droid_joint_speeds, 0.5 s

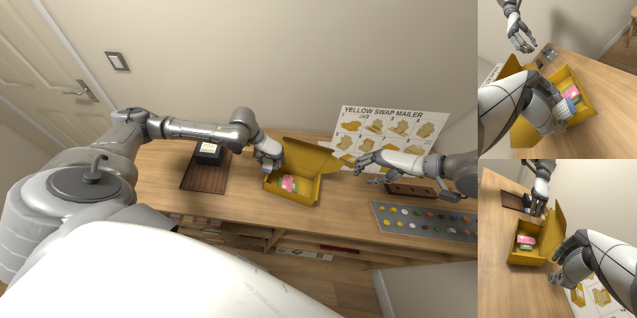R joints 48 76 -54 124 89 -41 -11, 567 -224 203, 6 13 -99, 42 90 14, 26, tips 15 30 134, 25 72 136, 7 72 136, -11 72 131. L joints 46 55 -60 129 62 -53 -4, 521 89 137, 12 -2 -99, -16 99 -4, 38, tips 13 -17 134, 25 -71 135, 7 -72 135, -11 -67 131. Torso joints 835. Base. Head 26 52. Camera 124 32 666, 55 27 -79, 44 -90 0

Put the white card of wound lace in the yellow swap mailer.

[0.00, 0.00, 0.00, 0.00, 0.00, 0.00, 0.00, 0.75, 0.000, 0.000, 0.000, 0.000, 0.000, 0.000, 0.000, 0.000, 0.000, 0.000, 0.000, 0.000, 0.03, -0.51, -0.18, -0.34, -0.34, -0.05, 0.12, 0.78, 0.000, 0.000, 0.000, 0.000, 0.000, 0.000, 0.000, 0.000, 0.000, 0.000, 0.000, 0.000, 0.000, 0.000, 0.000, 0.000, 0.00, 0.00]
